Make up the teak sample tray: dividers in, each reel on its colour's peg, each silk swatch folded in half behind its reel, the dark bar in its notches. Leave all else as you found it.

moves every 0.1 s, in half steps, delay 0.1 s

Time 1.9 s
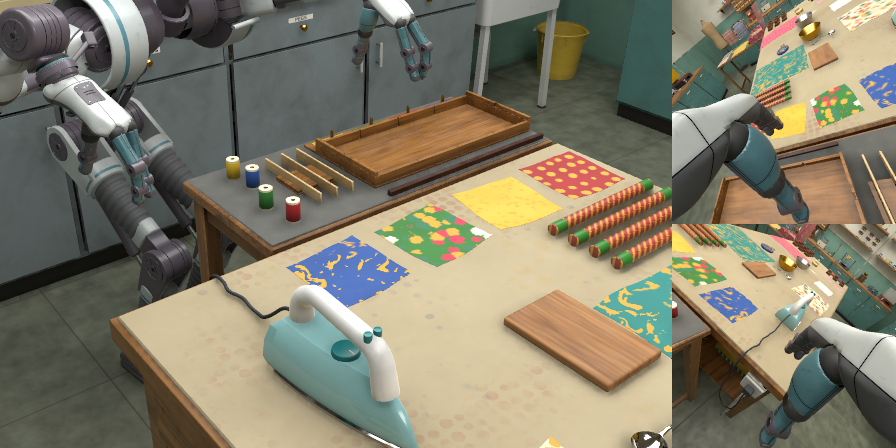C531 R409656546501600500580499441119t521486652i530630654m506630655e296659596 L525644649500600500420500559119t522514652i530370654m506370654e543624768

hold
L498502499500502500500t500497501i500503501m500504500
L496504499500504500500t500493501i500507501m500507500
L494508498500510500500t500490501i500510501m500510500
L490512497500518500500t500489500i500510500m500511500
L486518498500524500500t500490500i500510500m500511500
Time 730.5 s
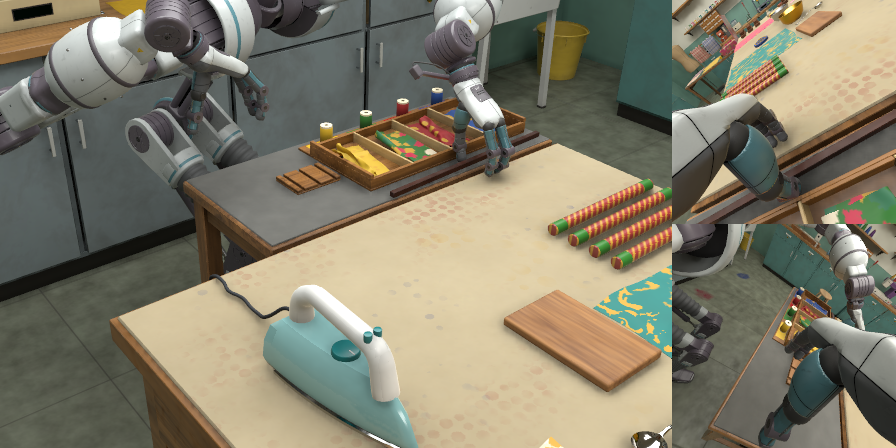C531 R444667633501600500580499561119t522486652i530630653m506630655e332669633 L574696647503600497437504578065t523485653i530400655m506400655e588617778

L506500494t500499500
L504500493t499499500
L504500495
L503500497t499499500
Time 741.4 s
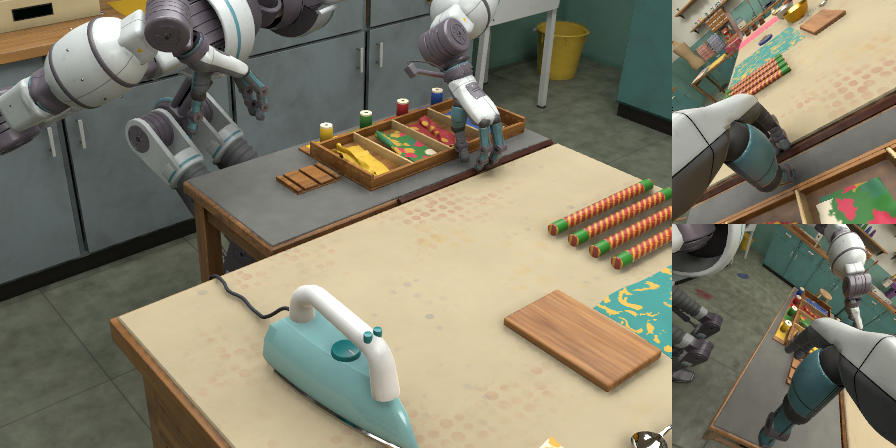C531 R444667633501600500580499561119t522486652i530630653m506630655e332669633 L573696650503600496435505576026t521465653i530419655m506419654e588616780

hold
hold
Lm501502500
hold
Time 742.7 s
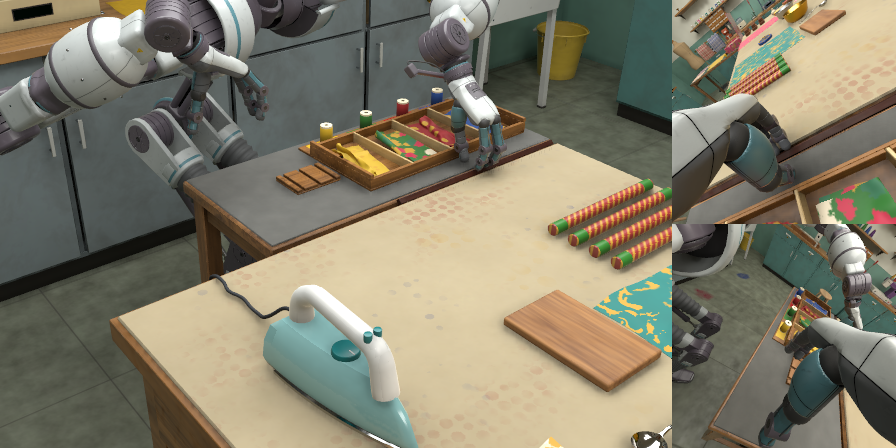C531 R444667633501600500580499561119t522486652i530630653m506630655e332669633 L573696650503600496435505576026t521465653i530419655m505419655e588616780

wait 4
Lm501503499
hold
hold
hold
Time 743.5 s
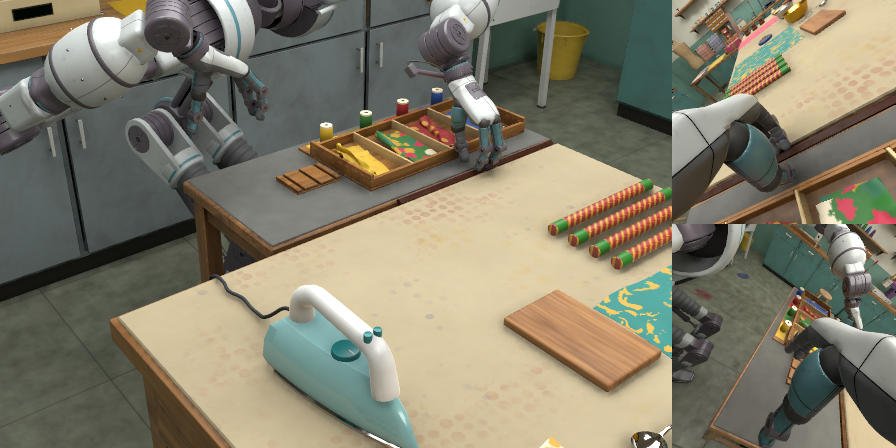C531 R444667633501600500580499561119t522486652i530630653m506630655e332669633 L573696650503600496435505576026t521465653i530419655m506419655e588617780

Lm500503499
hold
hold
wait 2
Lm499503499
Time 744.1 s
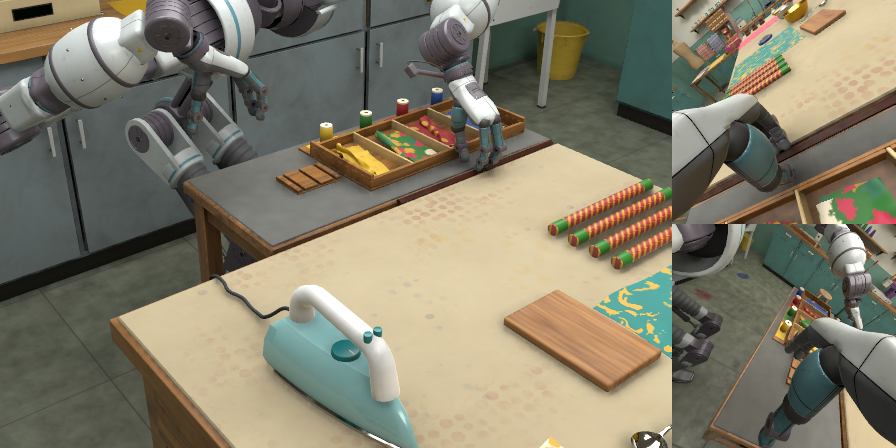C531 R444667633501600500580499561119t522486652i530630653m506630655e332669633 L573696650503600496435505576026t521465653i530419655m506419655e588616780

hold
hold
Lm500503499
hold
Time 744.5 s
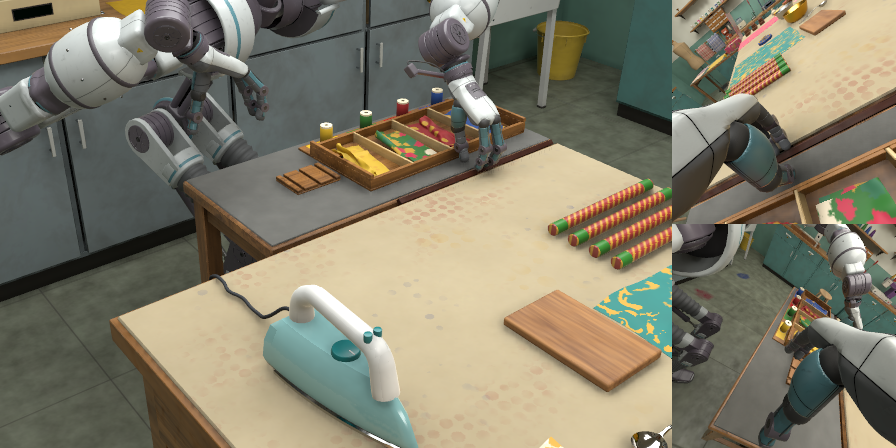C531 R444667633501600500580499561119t522486652i530630653m506630655e332669633 L573696649503600496435505576026t521465653i530419655m505419654e588616780

hold
hold
hold
Lm501503499
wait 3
Lm500502500
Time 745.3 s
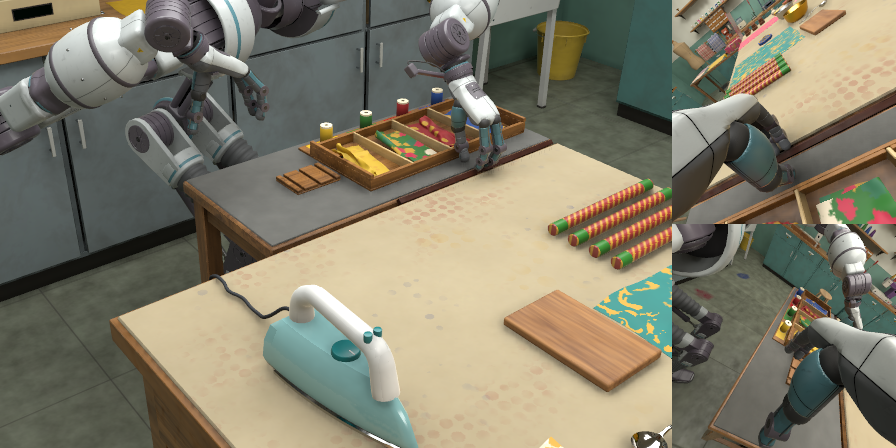C531 R444667633501600500580499561119t522486652i530630653m506630655e332669633 L573696650503600496435505576026t521465653i530419655m506419654e588616780

hold
hold
hold
hold
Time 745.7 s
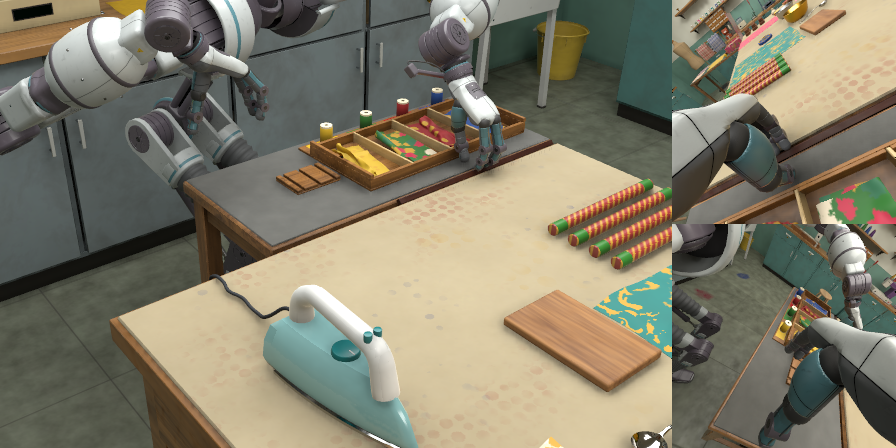C531 R444667633501600500580499561119t522486652i530630653m506630655e332669633 L573696650503600496435505576026t521465653i530419655m506418655e588616780

hold
hold
Lm499503499
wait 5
Lm501503499
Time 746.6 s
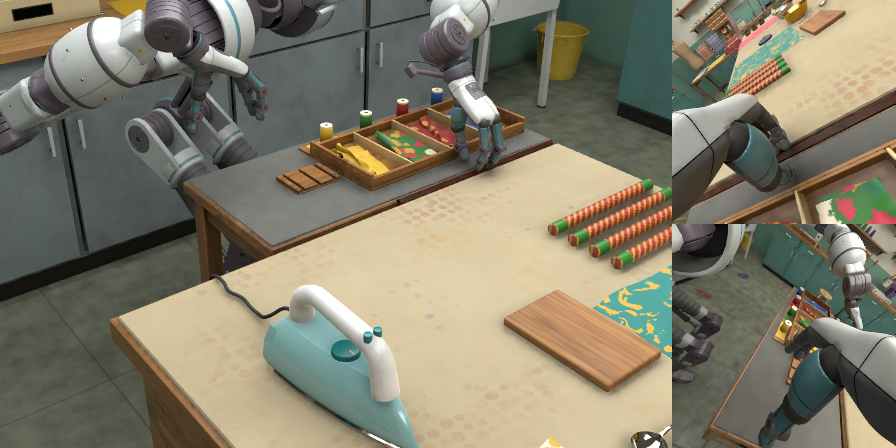C531 R444667633501600500580499561119t522486652i530630653m506630655e332669633 L573696649503600496435505576026t521465653i530419655m505419655e588616780

hold
hold
hold
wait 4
Lm500503498
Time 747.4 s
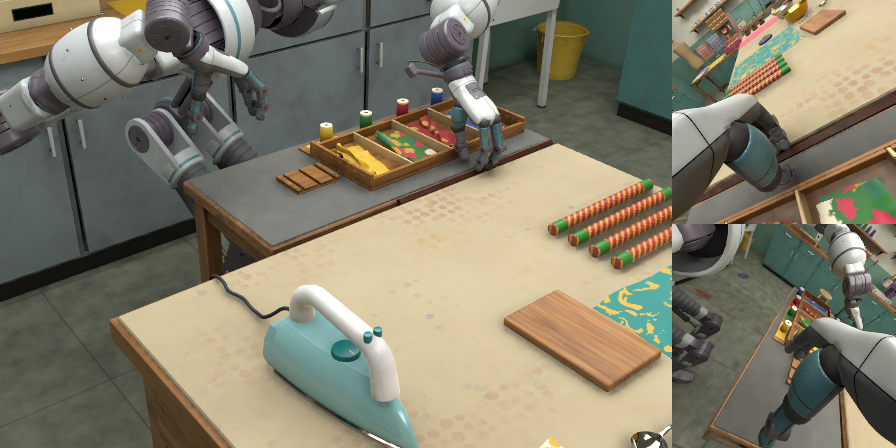C531 R444667633501600500580499561119t522486652i530630653m506630655e332669633 L573696650503600496435505576026t521465653i530419655m506419655e588616780

hold
hold
hold
Lm500502500
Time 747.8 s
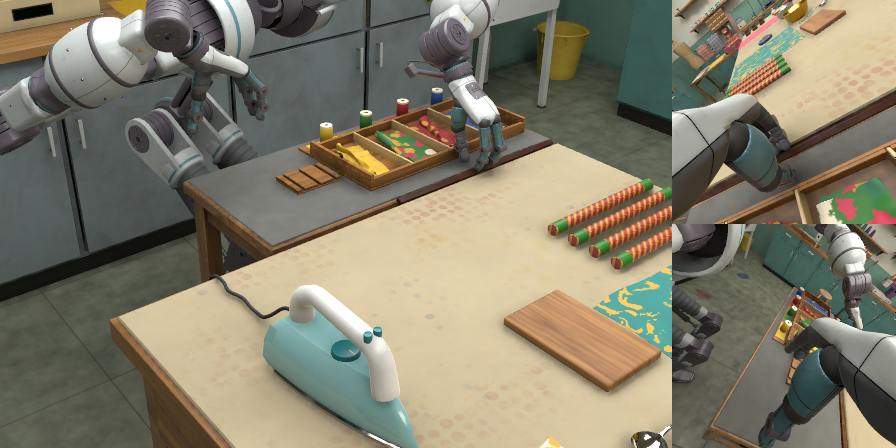C531 R444667633501600500580499561119t522486652i530630653m506630655e332669633 L573696650503600496435505576025t521465653i530419655m506420653e588616780

hold
hold
Lm500502500
hold
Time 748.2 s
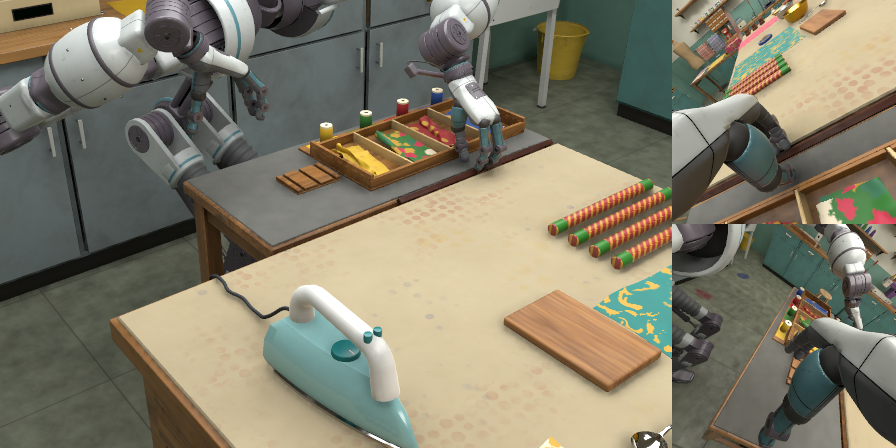C531 R444667633501600500580499561119t522486652i530630653m506630655e332669633 L573696650503600496435505576026t521465653i530419655m506419654e588616780

Lm499502500
hold
hold
Lm500503500
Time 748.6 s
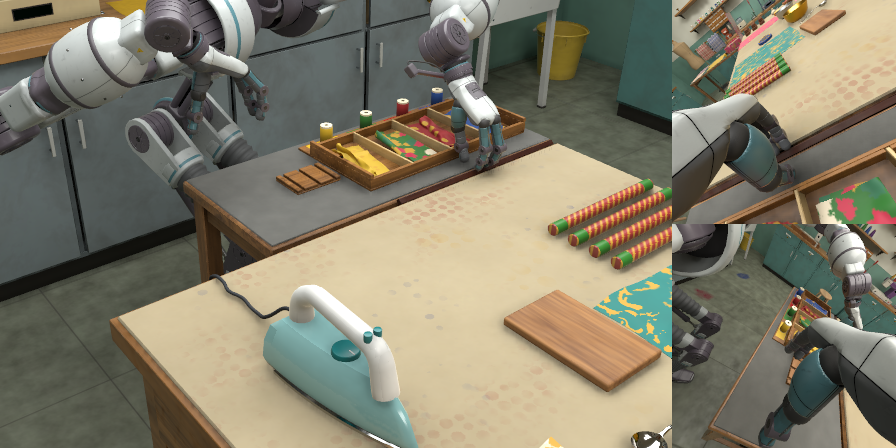C531 R444667633501600500580499561119t522486652i530630653m506630655e332669633 L573696650503600496435505576026t521465653i530419655m505418655e588617780

hold
hold
Lm501503499
hold
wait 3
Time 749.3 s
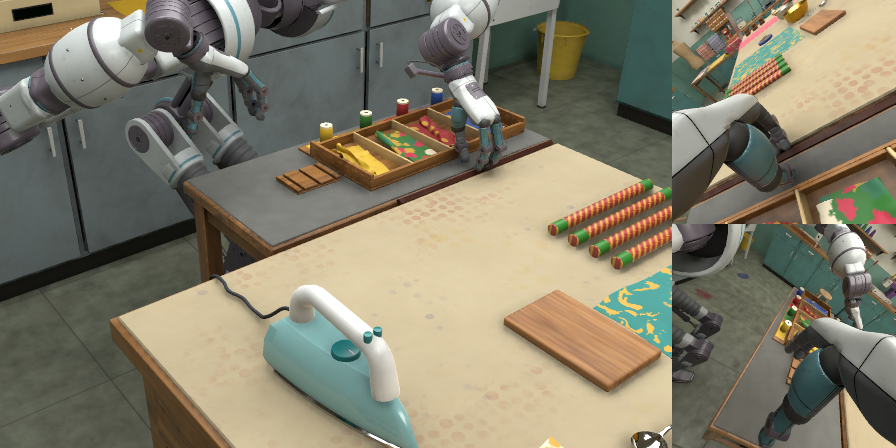C531 R444667633501600500580499561119t522486652i530630653m506630655e332669633 L573696650503600496435505576026t521465653i530419655m506419655e588616780

hold
L500496500503502503500
L501490498506504506500
L503486499506504506500m500502499
L503484499505502506500m500500499
L503490499503502503500m500498500
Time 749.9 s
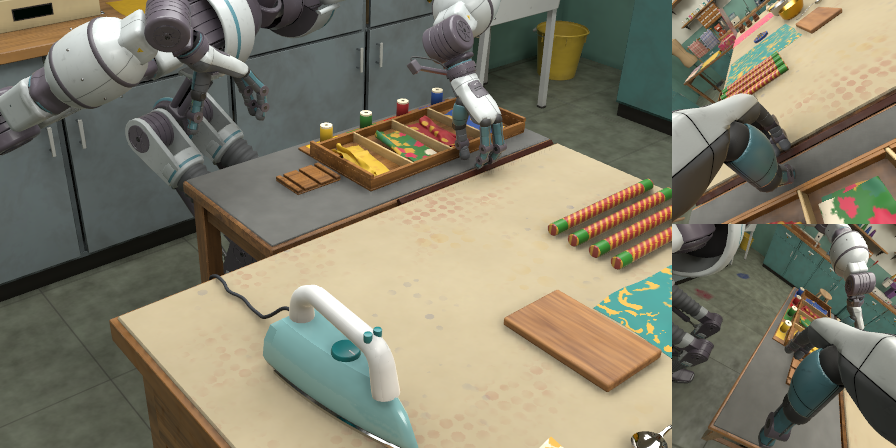C531 R444667633501600500580499561119t522486652i530630653m506630655e332669633 L573694650500600500437500577025t521465653i530419655m506421654e588615780

hold
hold
hold
hold
hold
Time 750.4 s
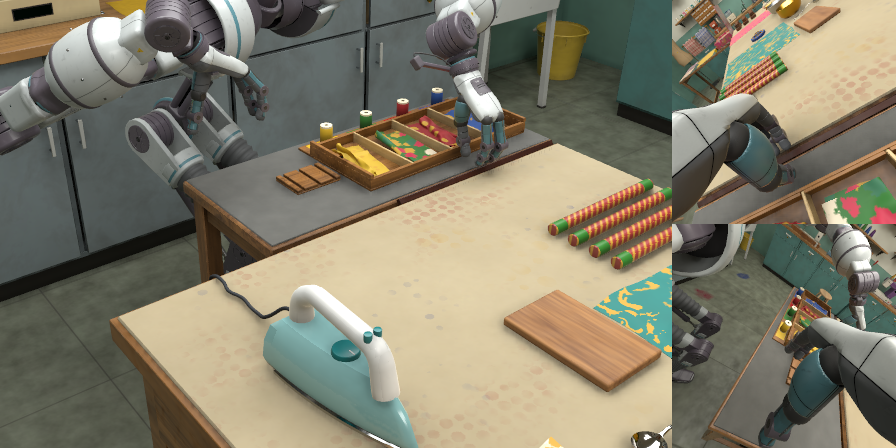C531 R444667633501600500580499561119t522486652i530630653m506630655e332669633 L573693650499600501437499578025t521465653i530419655m506419654e588615779

L501500498505502504500t500498500i500503500m500502500
L503500499508506507500t500495500i500506500m500504500e496492492
L503500497507504504500i500506500
Lt500495500m500504500
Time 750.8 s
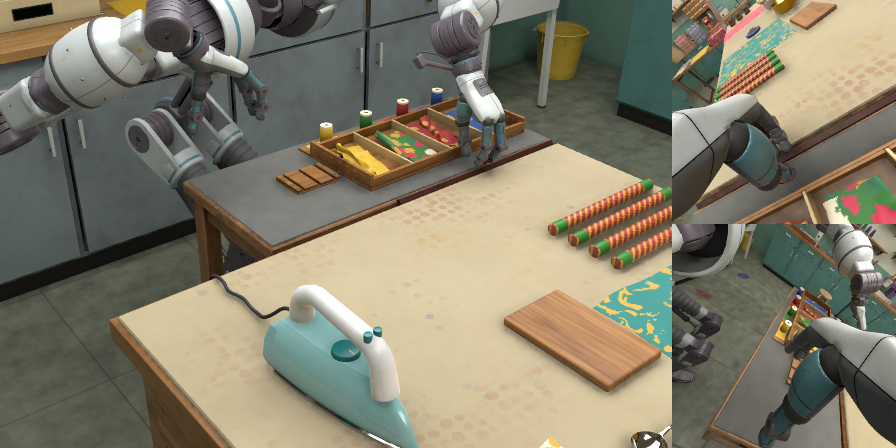C531 R444667633501600500580499561119t522486652i530630653m506630655e332669633 L573693649496600505439494579018t521461653i530424655m506422654e587614778

Lt500498499i500503499m500501500
Lt501492498i500506498m500502499
Lt500499500i501500500m500501500
Lt500497500i500502500
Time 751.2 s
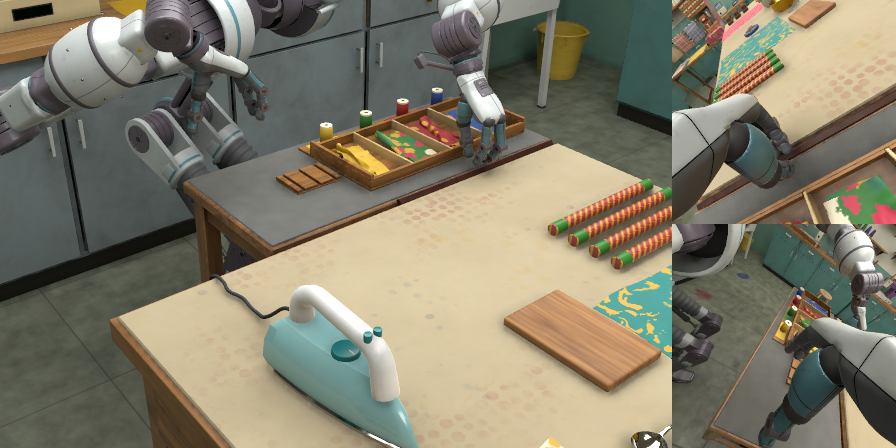C531 R444667633501600500580499561119t522486652i530630653m506630655e332669633 L573693649496600505439493579008t522455652i530429654m506425654e587614778

Lt500494499i500504499m500502500
Lt500502501i500498501m500501501
Li500496501
L500504500
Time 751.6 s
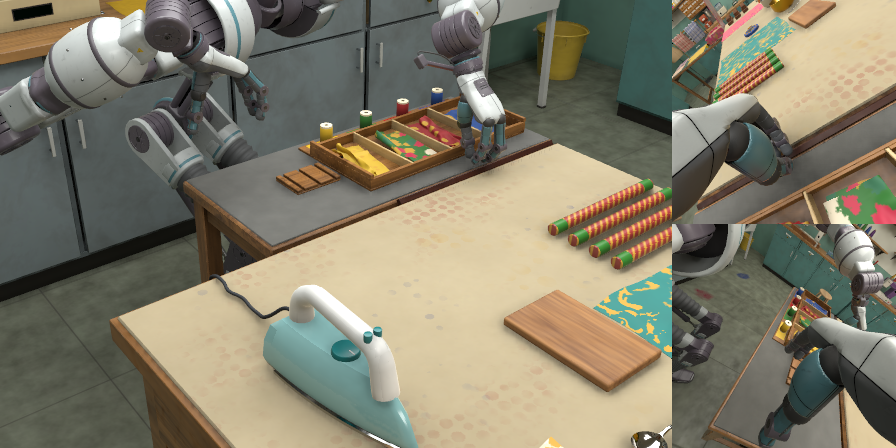C531 R444667633501600500580499561119t522486652i530630653m506630655e332669633 L573693649496600505439494579009t522456653i530427655m506426655e587614778

L500506500
L500508500
L500506500
hold
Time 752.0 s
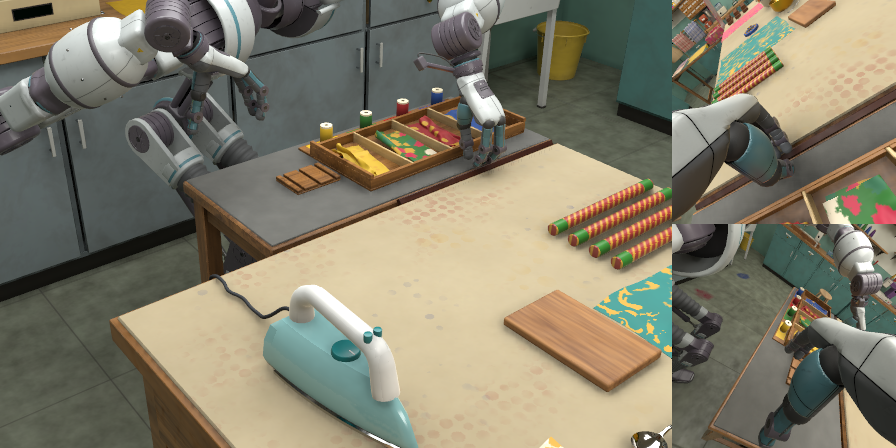C531 R444667633501600500580499561119t522486652i530630653m506630655e332669633 L573695649496600505439494579012t522458653i530425655m506426655e587615778

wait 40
L501502503
L503502503
L508502507
L512500510
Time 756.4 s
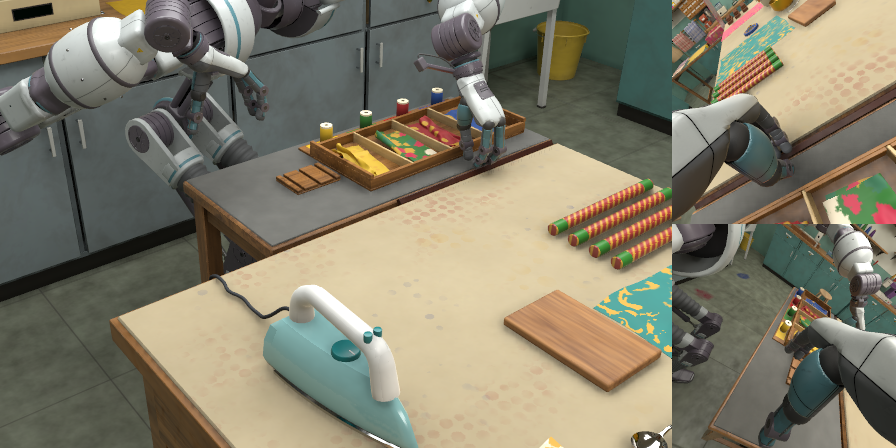C531 R444667633501600500580499561119t522486652i530630653m506630655e332669633 L574695650496600505439494579012t522458653i530425655m506426655e588615778

L515500511
L513500511
L513500511
L513500511
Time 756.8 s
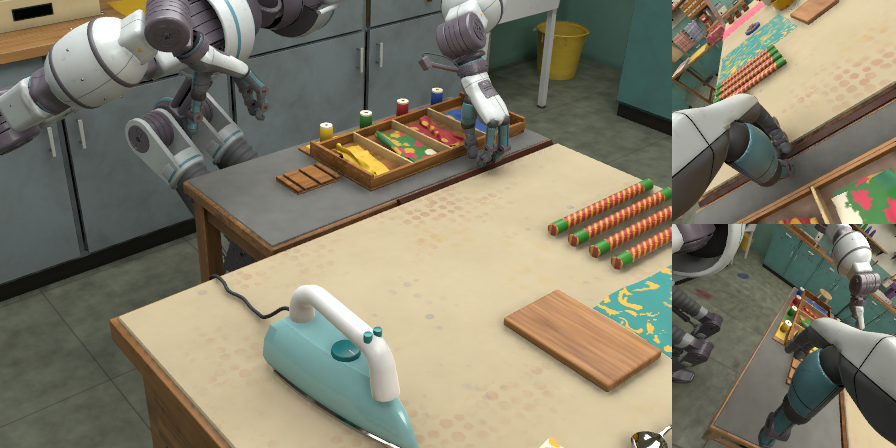C531 R444667633501600500580499561119t522486652i530630653m506630655e332669633 L576695652496600505439494579012t522458653i530425655m506426655e589616781

L515500511
L515500511
L515500511
L513500511e502496515
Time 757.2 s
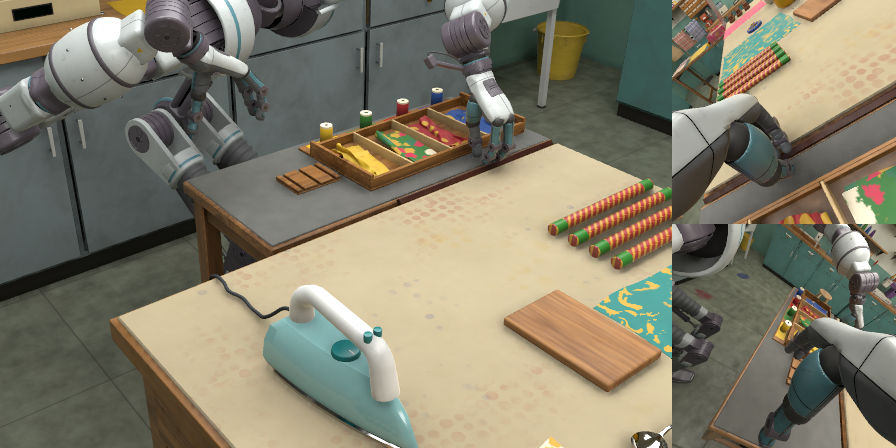C531 R444667633501600500580499561119t522486652i530630653m506630655e332669633 L580695654496600505439494579012t522458653i530425655m506426655e589617784

L513500511e502496515
L513498511e502500513
Le501500509
hold
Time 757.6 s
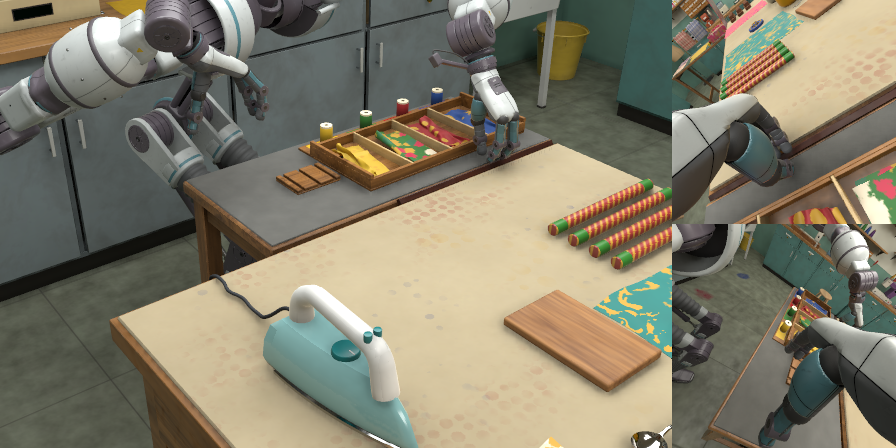C531 R444667633501600500580499561119t522486652i530630653m506630655e332669633 L582695657496600505439494579012t522458653i530425655m506426655e589616787

L500502500
hold
hold
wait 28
L487498489
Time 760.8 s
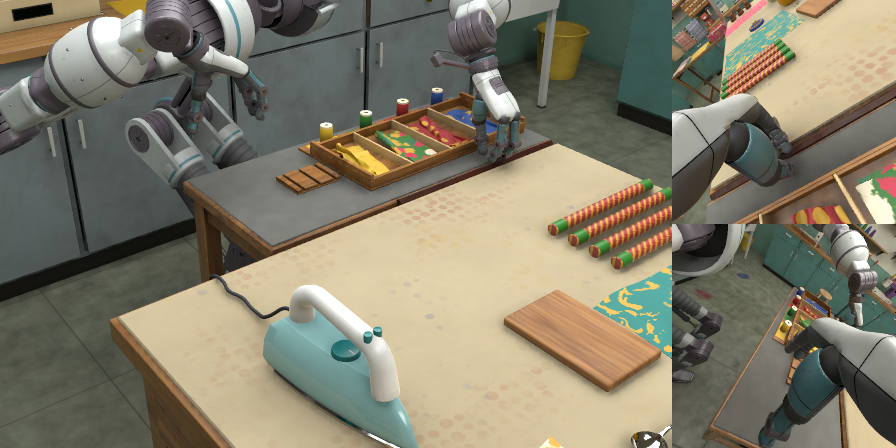C531 R444667633501600500580499561119t522486652i530630653m506630655e332669633 L582695657496600505439494579012t522458653i530425655m506426655e589616787

L471498478
L463500472
L465500472e493494468
L467498473e490492463
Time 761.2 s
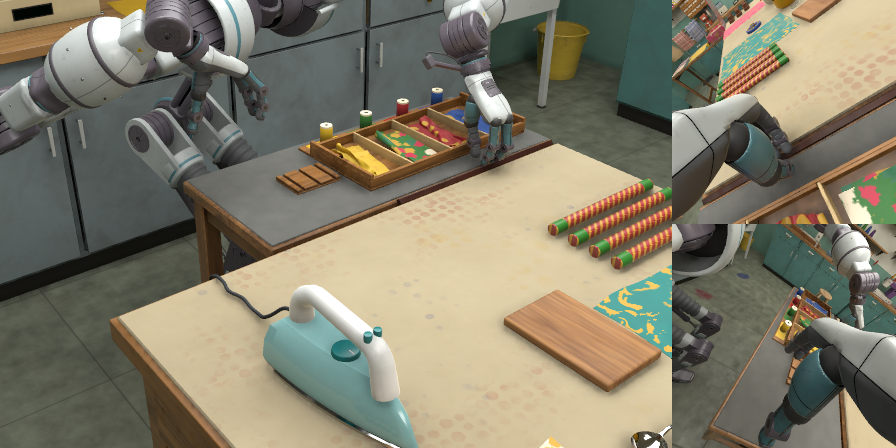C531 R444667633501600500580499561119t522486652i530630653m506630655e332669633 L576695652496600505439493579012t522458653i530425655m506426655e588616781

L469498473e491492468
L476502482
L488502490
L496504499
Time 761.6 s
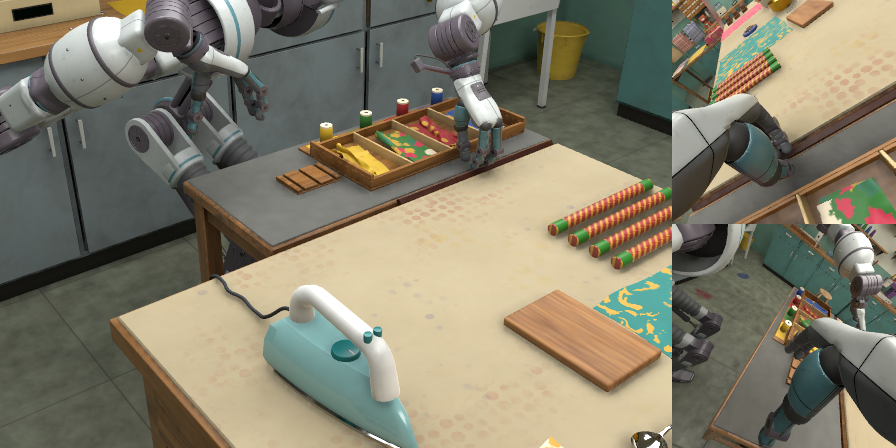C531 R444667633501600500580499561119t522486652i530630653m506630655e332669633 L571695648496600505439493579012t522458653i530425655m506426655e587615776

L500504500
L500504500
hold
hold
hold
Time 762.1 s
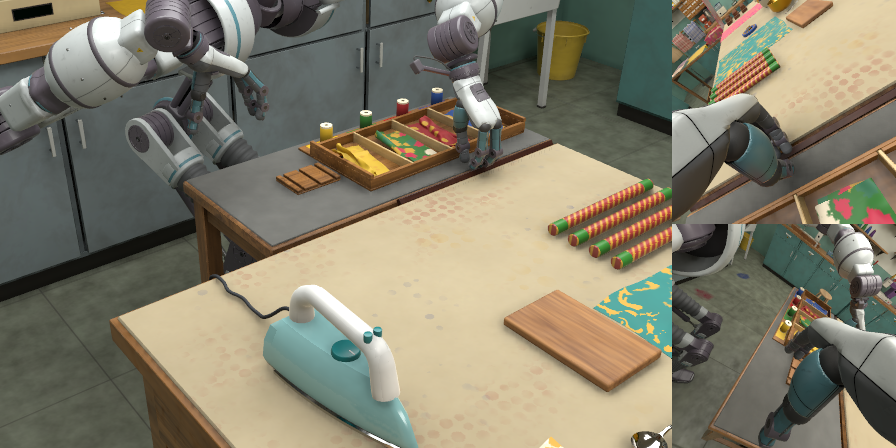C531 R444667633501600500580499561119t522486652i530630653m506630655e332669633 L571695648496600505439494579011t522458653i530426654m506426655e587615776

hold
hold
Li500498500
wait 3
Li500498501
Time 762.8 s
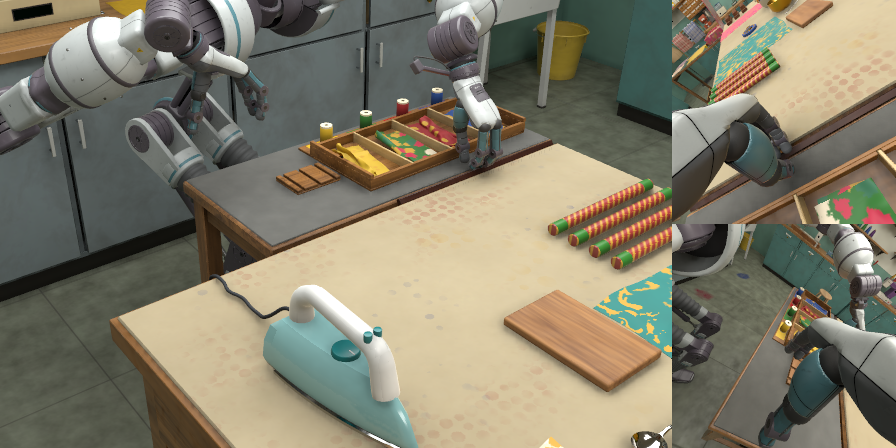C531 R444667633501600500580499561119t522486652i530630653m506630655e332669633 L571695648496600505439494579012t522458654i530426654m506426655e587615776

Lm500499499
hold
hold
hold
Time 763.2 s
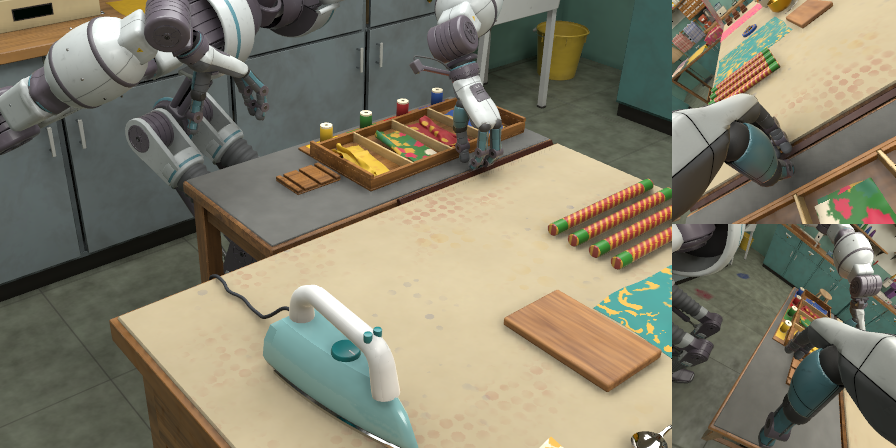C531 R444667633501600500580499561119t522486652i530630653m506630655e332669633 L571695648496600505439494579012t522458654i530426655m506425654e587615776

hold
hold
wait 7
L503502503
L507502504
